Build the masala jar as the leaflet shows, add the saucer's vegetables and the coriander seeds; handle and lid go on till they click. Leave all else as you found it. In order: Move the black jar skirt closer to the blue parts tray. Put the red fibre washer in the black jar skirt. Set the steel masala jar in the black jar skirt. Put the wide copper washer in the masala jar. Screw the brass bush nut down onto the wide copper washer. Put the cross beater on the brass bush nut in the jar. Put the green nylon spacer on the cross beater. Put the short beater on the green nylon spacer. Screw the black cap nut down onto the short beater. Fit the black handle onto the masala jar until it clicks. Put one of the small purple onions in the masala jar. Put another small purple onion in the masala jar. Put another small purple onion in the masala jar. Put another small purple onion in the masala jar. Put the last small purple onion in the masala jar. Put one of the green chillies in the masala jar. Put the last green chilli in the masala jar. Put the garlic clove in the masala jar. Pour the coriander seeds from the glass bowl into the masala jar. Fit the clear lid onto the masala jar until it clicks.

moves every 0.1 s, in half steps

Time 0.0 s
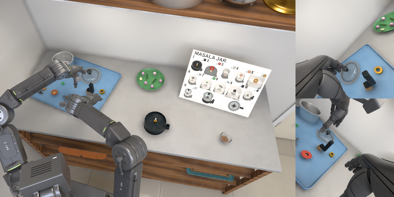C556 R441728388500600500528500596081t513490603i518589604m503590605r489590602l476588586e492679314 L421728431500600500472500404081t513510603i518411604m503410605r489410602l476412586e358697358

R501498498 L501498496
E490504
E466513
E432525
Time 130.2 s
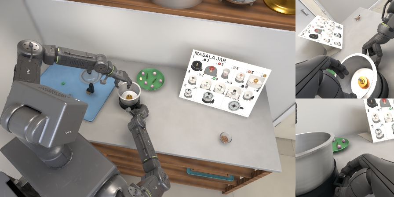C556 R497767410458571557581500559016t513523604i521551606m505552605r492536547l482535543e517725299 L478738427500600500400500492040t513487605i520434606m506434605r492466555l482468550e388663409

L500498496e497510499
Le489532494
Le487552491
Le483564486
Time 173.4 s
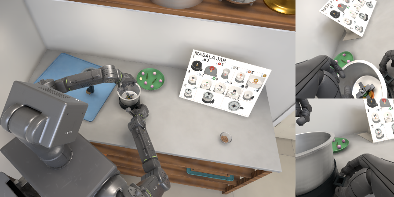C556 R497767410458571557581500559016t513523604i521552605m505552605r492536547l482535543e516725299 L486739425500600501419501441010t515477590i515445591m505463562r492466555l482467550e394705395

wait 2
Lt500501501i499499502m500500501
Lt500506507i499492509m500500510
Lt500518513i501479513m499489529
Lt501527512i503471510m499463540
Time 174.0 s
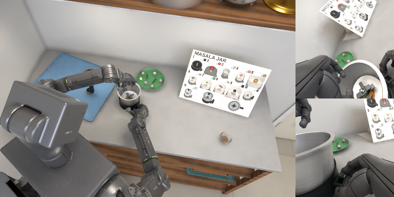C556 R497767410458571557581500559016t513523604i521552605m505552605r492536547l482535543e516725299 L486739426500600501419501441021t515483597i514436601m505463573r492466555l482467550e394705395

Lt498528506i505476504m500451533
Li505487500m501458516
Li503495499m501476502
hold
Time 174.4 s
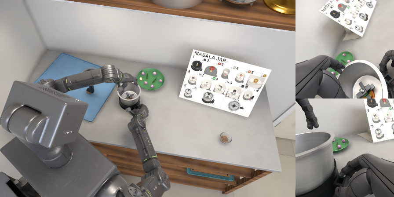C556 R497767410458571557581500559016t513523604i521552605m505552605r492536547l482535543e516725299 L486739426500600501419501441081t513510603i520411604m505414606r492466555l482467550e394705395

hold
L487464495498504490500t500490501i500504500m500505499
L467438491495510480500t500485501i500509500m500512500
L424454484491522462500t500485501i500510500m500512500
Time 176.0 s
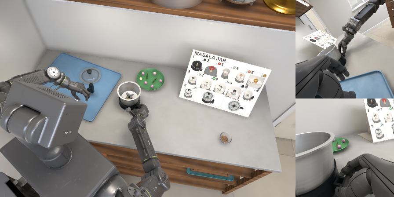C556 R497767410458571557581500559016t513523604i521552605m505552605r492536547l482535543e517725299 L422750414521596480402522501032t513483605i520438605m505439605r492466555l482467550e347686371

L375538467539540533500e467492438
L405528475529530524500e478512442
L440516484516518515500e489514461
Le496510482
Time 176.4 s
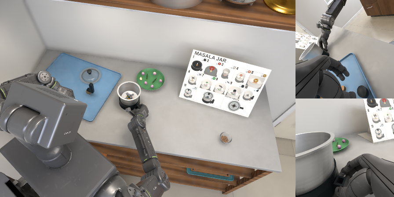C556 R497767410458571557581500559016t513523604i521552605m505552605r492536547l482535543e517725299 L402757410502600499403502525032t513483605i520438605m505439605r492466555l482467550e342686362

hold
hold
hold
hold
Rt503519494i497490497 L503528497
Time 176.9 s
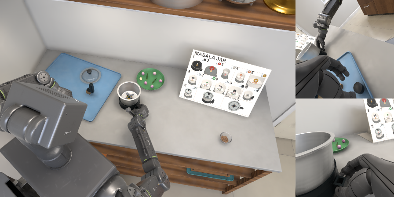C556 R497767410458571557581500559016t513523604i521552605m505552605r492536547l482535543e517725299 L401757409500600499404500527032t513483605i520438605m505439605r492466555l482467550e342686361

L503554497
L503566497
L502556499
L501536497
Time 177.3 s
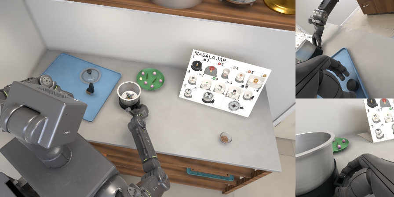C556 R497767410458571557581500559016t513523604i519552606m505552605r492536547l482535543e517725299 L401766409500600499404501527032t513483605i520438605m505439605r492466555l482467550e344690363

L501518497503500501500
hold
hold
hold
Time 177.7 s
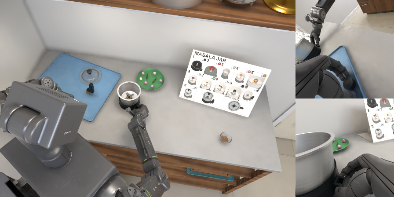C556 R497767410458571557581500559016t513523604i519552606m505552605r492536547l482535543e517725299 L401768409500600500404500527032t513483605i520438605m505439605r492466555l482467550e345691363

Lt500497500i500503500m500502500
L499500498t500495500i500506500m500505500
Lt500495500
Lt500495500i500506500m500505500
Lt500495500i500506500m500505500
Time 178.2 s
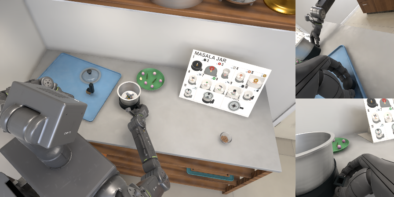C556 R497767410458571557581500559016t513523604i519552606m505552605r492536547l482535543e517725299 L401769409500600500404500527023t513479605i520443606m505443605r492466555l482467550e345691363

Lt500498500i500501500m500505500
Lt500500499m500505500
Lt500495499i499504499m500501500
Lt501490497i499507498m500502498r500500499l500500499
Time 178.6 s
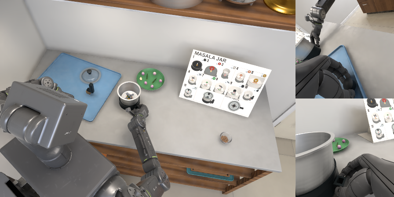C556 R497767410458571557581500559016t513523604i519552606m505552605r492536547l482535543e517725299 L401769409500600500404500527020t512479605i520445606m505447606r492466555l482467550e345691363

Lt501488497r500500497l501500498
Lm500503498
Lt501490498l501500498
L501494497m500504499r500500498l500500498
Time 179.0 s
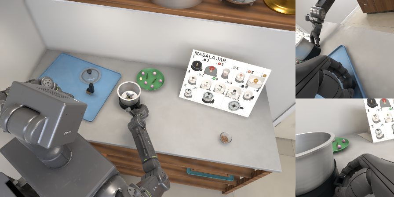C556 R497767410458571557581500559016t513523604i519552606m505552605r492536547l482535543e517725299 L401769409500600500404500527019t512477604i520446606m505446605r492466553l483467548e345691363

L503480497r500500498
L513462499500496500500t502489498i499507499r500500498l500500498
L544448504500480500500i499507498r500500498
L580442512500458500500t502489497r500500498l500499498e498476519
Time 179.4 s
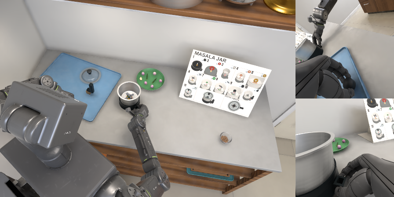C556 R497767410458571557581500559016t513523604i519552606m505552605r492536547l482535543e517725299 L403764410500600500403500524018t512477605i521446606m505446605r492466550l482467546e344689363

Rt502519494i499490497m500493497 L614438518500440500500r500500498
L638434522499428498500t502487497i498508498m500505498r500499498l500499498
L651432523501422497500e527476569
L656432523501420497500t502487497l500499499e544516563
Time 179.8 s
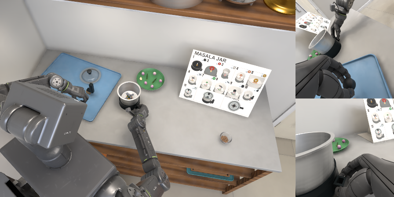C556 R497767410459571557581500559016t513523604i520552606m505552605r492536547l482535543e517725299 L422755413498600499401498489018t513477605i520445606m505447605r492466548l482466544e346685370

L656430523503418497500r500499499e565570545
L658428527505418496500e594620532
L659426530505416496500e630642533
L659426530505418496500e653620551
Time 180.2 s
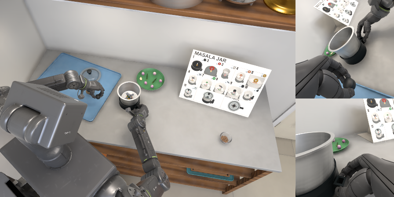C556 R497767410459571557581500559016t513523604i520552606m506552605r492536547l482535543e517725299 L443747417498600498412497453018t513477605i520445606m505447605r492465547l482465543e358699377

L644432526505426496500e653578564
L626440519503436497500e636532572
L612448515503446497500e612462600
L603458512501450497500e596396623
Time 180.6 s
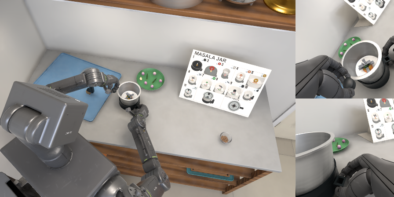C556 R497767410458571557581500559016t513523604i520552606m506552605r492536547l482535543e517725299 L465737421500600498437498423018t513477605i520445606m505447605r492465547l482465543e381707388

L594466514502452499500e598348631
L584476516502450499500e608328615
L564500519503456501500e602350583
L539538517503470501500e576404546
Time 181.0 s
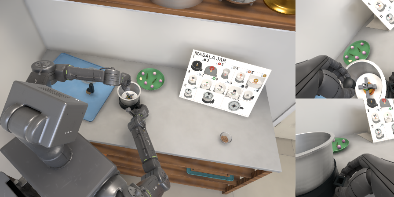C556 R497767410458571557581500559016t513523604i520552606m506552605r492536547l482535543e516725299 L483733423501600499461499408018t513477605i520445606m505447605r492465547l482465543e397684407

L515556513e546460519
L503546505e522490505
L500524500
Lt500487496r499499499
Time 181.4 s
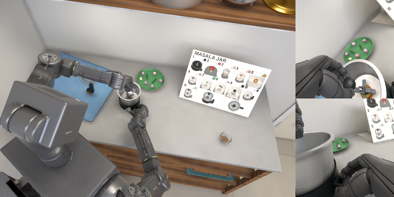C556 R497767410459571557581500559016t513523604i520552606m506552605r492536547l482535543e516725299 L485740425500600500468500405018t513477605i520445606m505447605r492465547l482465543e403679409

hold
hold
hold
L501528497
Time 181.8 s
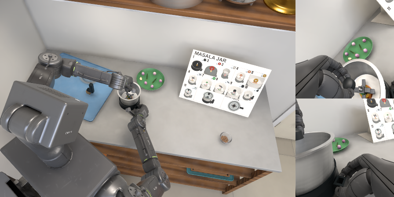C556 R497767410458571557581500559016t513523604i520552606m506552605r492536547l482535543e516725299 L485740425500600500468500405018t512477605i520446606m505446605r491464547l482465543e403679409

L500556500
L499568498
L499560498
L500538496t503487496
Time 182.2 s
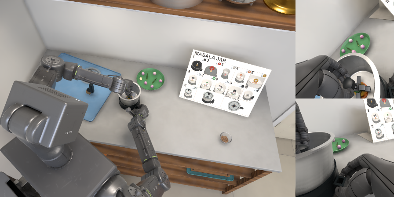C556 R497767410458571557581500559016t513523604i520552606m506552605r492536547l482535543e516725299 L485749425500600499468499405018t512477604i520446606m505446605r491464547l482465543e404683408

hold
hold
hold
hold
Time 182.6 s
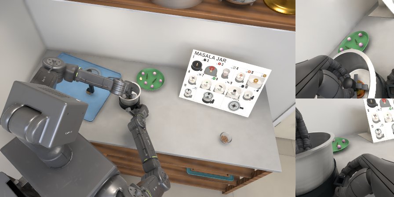C556 R497767410458571557581500559016t513523604i520552606m506552605r492536547l482535543e516725299 L485752425500600500467500405018t513477604i520445606m505447605r491464547l482465543e404685408

L501500497500550500500t502482494i499512496m500507497
L501500497500600500500t502479493i498513495m500508496e451460507
L498500496498640501500
L497500495497652499500i498512496m500508497e472426515
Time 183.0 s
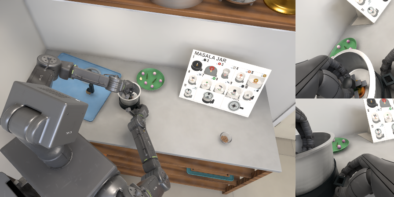C556 R497767410459571557581500559016t513523604i520552606m506552605r492536547l482535543e516725299 L485752425499600499433498426017t512476604i520446605m505447604r491464547l482465543e399680408

L497498495498638496500
L499498498500616496500
L501498502502596495500t505481494i498514496m499511496
L501498502503592497500e523506503
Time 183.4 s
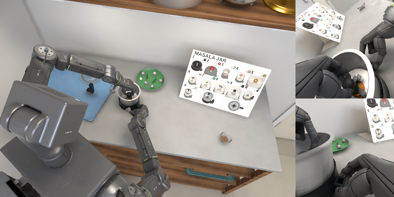C556 R497767410458571557581500559016t512523604i520552606m506552605r492536547l482535543e517725299 L485752425498600499401498486017t511475604i521446605m505446605r491464547l482465543e399670410

L501498502501604497500
L502498499498620496500
L501498497497638497500m501508497e580554492
L500498496496648495500
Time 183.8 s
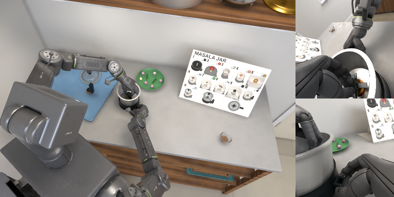C556 R497767410458571557581500559016t512523604i520552606m506552605r492536547l482535543e516725299 L485752425498600501411497545016t514475604i522445606m504447604r491464547l482465543e405677410

L501498493496618495500
L501498493497574497500i496516495
hold
L497498495
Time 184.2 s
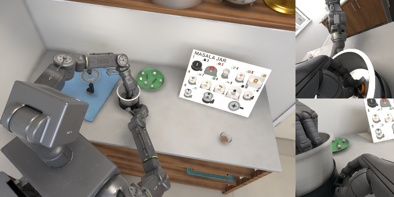C556 R497767410458571557581500559016t512523604i520552606m506552605r492536547l482535543e516725299 L485752425500600500444500583017t513475604i521445606m505447605r491464547l482465543e417680409

hold
hold
L498498496500496500500t502483494i497513495m500507497
L498498496500486500500t501493498i499505498m500503499
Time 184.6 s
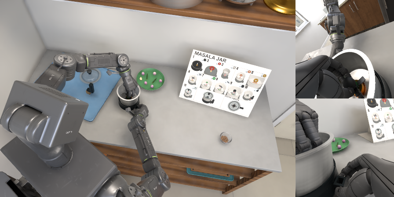C556 R497767410458571557581500559016t512523604i520552606m506552605r492536547l482535543e516725299 L485752425500600500445500583017t513476604i521445606m505447605r491464547l482465543e418680409

L498500496501444502500t500501500i500499500m500499500e450490505
L499500498501400502500
L499500498500374500500t501502500i500498500m500498500e405466508
L498500496501366497500t501502500i500498500m500498500
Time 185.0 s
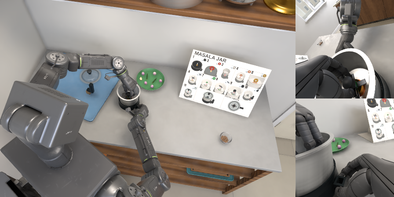C556 R497767410458571557581500559016t512523604i520552606m506552605r492536547l482535543e516725299 L485752425498600501416498555021t512477604i521443606m505445605r491464547l482465543e407678410

L500498496500376496500t501503500i500497500m500497500
L503496492499394494500
L502494490499412494500i499499500m500499500
L501494488497424495500r500501503l500501502
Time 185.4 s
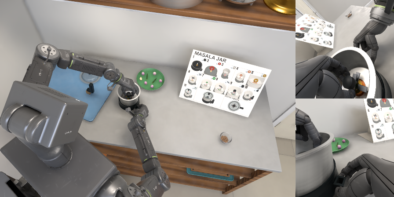C556 R497767410458571557581500559016t512523604i520552606m506552605r492536547l482535543e517725299 L485753426498600501400498495026t513480604i521440606m505442605r491464547l482465543e402668411

L502496490498422496500i499501499l501502503
L503498492499400498500r500502506l501502505
L504496498503374497500t499500500i500501499r500501503
L504494505505354497500i500501500l500500503e525570488
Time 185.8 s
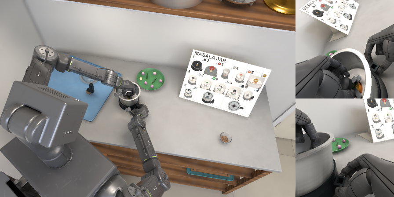C556 R497767410458571557581500559016t512523604i520552606m506552605r492536547l482535543e517725299 L485753424498600498414497449026t513480604i520441605m505441605r491466552l482467547e399673410

L503492505507350497500r500500502
L503492503505388497500
L500496500505434497500l500500501
L499498498r500500502
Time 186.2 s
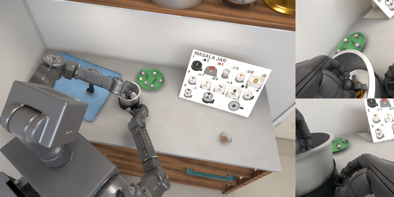C556 R497767410458571557581500559016t512523604i520552606m506552605r492536547l482535543e516725299 L485752425500600499463499407026t512481605i520442605m505442605r491466554l482467549e405681409

Lt501499500
Lt501498500
hold
Lt500499500i500503500m500503500l501500501
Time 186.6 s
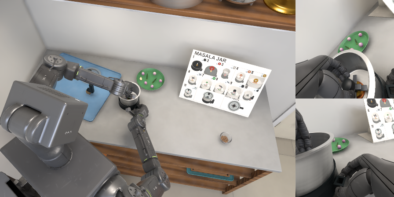C556 R497767410458571557581500559016t512524604i520552606m506552605r492536547l482535543e516725299 L485752425501600500467500405026t512481605i520442605m505442605r491466555l482467549e406681409

Li500505500m500505500
Li500505500
Li500506500m500505500
Li500506500m500505500
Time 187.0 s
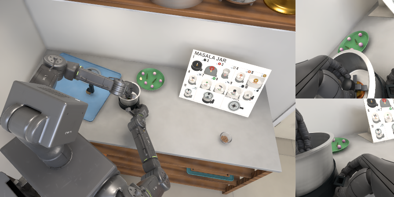C556 R497767410458571557581500559016t512523604i520552606m506552605r492536547l482535543e516725299 L485752425500600500467500405021t512481605i521447606m505447606r491466555l482467550e406681409

Lt500498500i499501500m500501500
L500498496t501489498i499503498m500503498r500500499l500500499
Lt502481495i498507497m500506496r500500497l500500498
L500498496500508500500t502477492i498510496m500510495
L501498497500548500500t502479493l501500498e476480505
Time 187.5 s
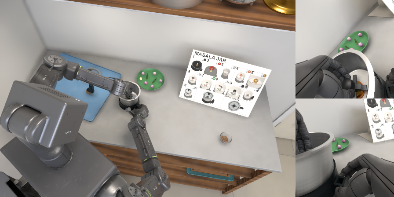C556 R497767410458571557581500559016t512524604i520552606m506552605r492536547l482535543e516725299 L485752425500600500467500406018t513478604i520448605m505448605r491466553l482467549e406681409

L501498497498596501500t502479493i498512496m499511495r500500498l501500498
L500498496498634501500r500500498
L497500495498648501500r500500498l500500498e472434511
L498498496500632496500
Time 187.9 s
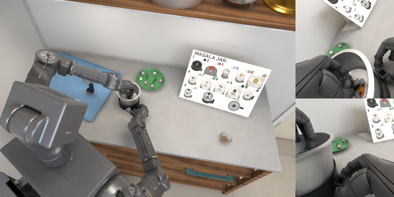C556 R497767410458571557581500559016t512523604i520552606m506552605r492536547l482535543e517725299 L485753424498600499426498433017t513478604i520448605m504448605r492466551l483467547e399675410

L499496498500604496500t501480494r500500498l500500498
Rt504518494i499490496m499492497 L499496503502582495500
L500496504503570497500
L500496504501572497500m501511496r500499498l500499498
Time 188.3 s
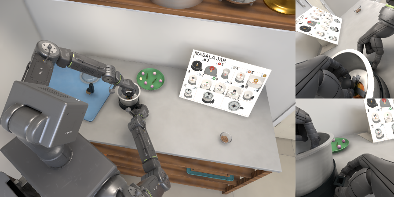C556 R497767410458571557581500559016t513523604i520551606m505552605r492536547l482535543e517725299 L485753424499600499401499486017t512477604i520448605m504447605r492466549l482467545e402666411

L501498502501590497500
L500498500499612498500
L499498498497632497500
L501498497497646497500e607550488
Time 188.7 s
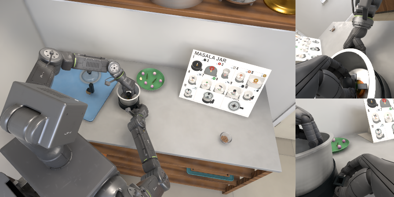C556 R497767410458571557581500559016t513523604i521552606m505552606r492536547l482535543e516725299 L485752425498600501410498543017t515477604i520447606m505448605r492465548l482466543e405676410

L500496496496622495500t497480493r500499499l500499500
L500496496497578497500
hold
L498496496500514500500
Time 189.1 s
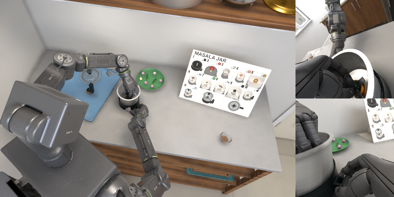C556 R497767410458571557581500559016t513524604i521552606m505552606r492536547l482535543e516725299 L485752425500600500443500582017t514477604i520447606m505448605r492465547l482465543e417680409

hold
hold
hold
L499498498500496500500t499483494i498512496m499510495r500499500
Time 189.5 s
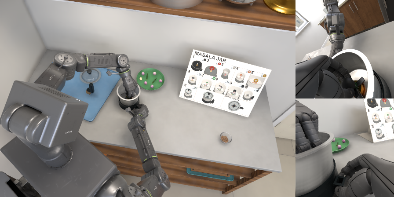C556 R497767410458571557581500559016t513524604i521552606m505552606r492536547l482535543e516725299 L485752425500600500445500584017t513477604i520447606m505448605r492465547l482465543e418680409

L499498498500484500500t499492498i499505498m500505498
L499498498501444502500t500501500i500499500m501500500r500501500
L499498498501402502500m500499500r500501500e416478508
L497498497501374502500t500502500i500498500m500499500
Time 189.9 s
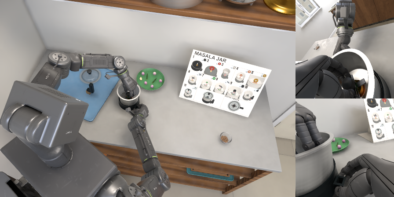C556 R497767410458571557581500559016t513524604i521552606m505553606r492536547l482535543e516725299 L485753425499600501422498562021t513479604i521445606m506445606r492465547l482465543e412679409

L497498497500366500500t500502500i499498500m500498500
L497496495500376496500t500503500i499498500m500498500e451432509
L501494493499398494500t500501500m500499499
L500494491499416494500i500500499m500499499e506436508
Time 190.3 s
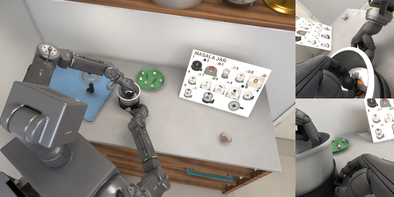C556 R497767410458571557581500559016t513524604i521552606m505553606r492536547l482535543e517725299 L485753426498600501400498502026t513481604i520442606m506443606r492465547l482465543e402669411

L501494488497430495500e489478501
L501496488498432496500e480520496
L500498491499412498500i500499500r500500501l500500501
Rt502518495 L501496497502384499500m500499500
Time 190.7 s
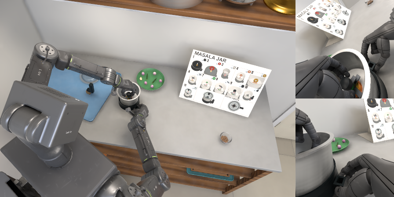C556 R497767410458571557581500559016t513524604i521552606m505552606r492536547l482535543e517725299 L484753424498600498408497462027t513480604i520442605m506441605r492465548l482465543e400669411

L502494504504358498500e512572488
L501492506505344497500r500500501l500501501
L502492504507372497500m499502500
L501494497505420497500r500500502l501501501
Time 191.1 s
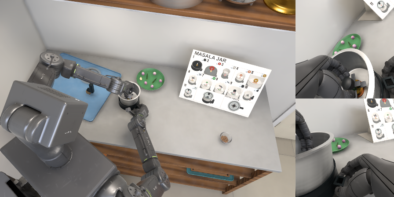C556 R497767410458571557581500559016t513523605i521552606m505552606r492536547l482535543e517725299 L485752425500600499458499409027t513480604i520441605m505441605r492465549l481466545e403679409

Lr500502503l501501502
L498498496t500499500i500501500r500502503l501501503
Lr500502503l501502503
Lr500500502
Lm500502500r500499503l500500503
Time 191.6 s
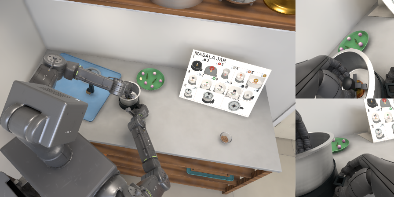C556 R497767410458571557581500559016t513524605i521552606m505552606r492536547l482535543e516725299 L485752425500600500467500406025t513480604i520442605m505442606r492467553l483468548e405681409

Lt500496500i500505500m500505500
Lm500506500
Lt500496500i500505500m500506500
Lt500498499i499502499m500501499
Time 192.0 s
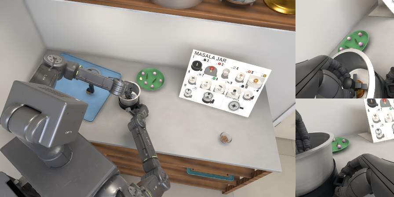C556 R497767410458571557581500559016t513523605i521552606m505552606r492536547l482535543e516725299 L485752425500600500467500406020t513478605i521445606m505446606r492466555l482467550e405681409

L500498496500498500500t500490497i499505498m500504497r500500499l500500499
Lt501482494i498508497m500508496r500500497l500500498
Lt502480493i498511497m500510496l501500498
L501498497500502500500l501500498
L501498497500536500500r500500498l501500498e482484504
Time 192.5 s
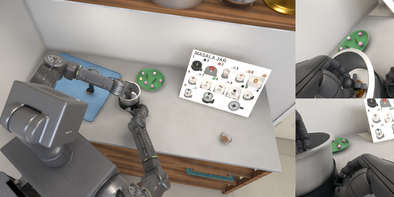C556 R497767410458571557581500559016t513523605i521552606m505552606r492536547l482535543e516725299 L485752425500600500468500405018t513476604i520445605m505446605r492466552l483467548e406681409

L501498497500584500500r500500498
L500498496500626500500r500500498l500500498e448452506
L499500494498648501500
L499500494499638498500r500500498l500500498
